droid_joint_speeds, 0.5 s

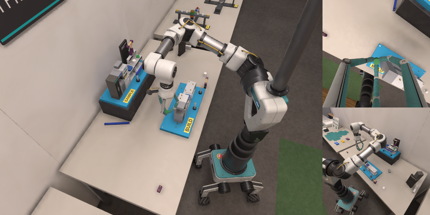R joints 117 33 -95 98 -72 94 -1, 492 -51 203, 1 0 -100, -40 -92 -1, 16, tips 0 -13 198, 13 8 199, -13 8 199. Torso joints 276. Base. Camera 523 585 1084, 0 -60 -80, -100 5 -3

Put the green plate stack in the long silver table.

[0.10, 0.69, -0.01, 0.59, 0.02, 0.11, 0.26, 0.99, 0.000, 0.000, 0.000, 0.000, 0.000, 0.000, 0.000, 0.000, 0.000, 0.003, 0.000, 0.000, 0.000]
